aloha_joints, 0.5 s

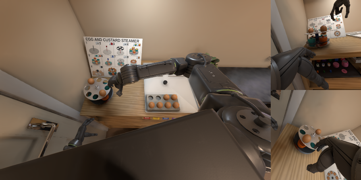R joints 69 32 -88 123 41 -66 51, 415 23 164, 2 0 -100, 70 71 1, 52, tips 12 7 105, 20 72 105, 5 72 105, -8 34 55, -18 33 50. L joints -53 25 6 121 92 -18 -38, 265 217 8, 27 -57 -78, -96 -9 -27, 81, tips 13 10 103, 18 -89 104, 3 -90 105, -11 -90 102, -24 -88 86. Torso joints 798. Base. Head -15 60. Camera 116 -17 631, 48 -13 -87, -26 -97 0
[-0.926, 0.442, 0.113, 2.106, 1.608, -0.310, -0.665, 1.00, 0.013, 0.010, 0.103, 0.018, -0.089, 0.104, 0.003, -0.090, 0.105, -0.011, -0.090, 0.102, -0.024, -0.088, 0.086, 1.206, 0.555, -1.538, 2.148, 0.722, -1.158, 0.884, 0.65, 0.012, 0.007, 0.105, 0.020, 0.072, 0.105, 0.005, 0.072, 0.105, -0.008, 0.034, 0.055, -0.018, 0.033, 0.050, 0.798, 0.000, 0.000, 0.000, -0.260, 1.047]

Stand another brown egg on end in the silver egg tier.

[-0.925, 0.441, 0.113, 2.105, 1.607, -0.310, -0.663, 1.00, 0.013, 0.010, 0.103, 0.018, -0.089, 0.104, 0.003, -0.090, 0.105, -0.011, -0.090, 0.102, -0.024, -0.088, 0.086, 1.093, 1.030, -1.560, 2.387, 0.644, -1.000, 0.819, 0.64, 0.012, 0.007, 0.105, 0.020, 0.071, 0.105, 0.005, 0.071, 0.106, -0.008, 0.034, 0.056, -0.018, 0.033, 0.049, 0.798, 0.000, 0.000, 0.000, -0.260, 1.047]
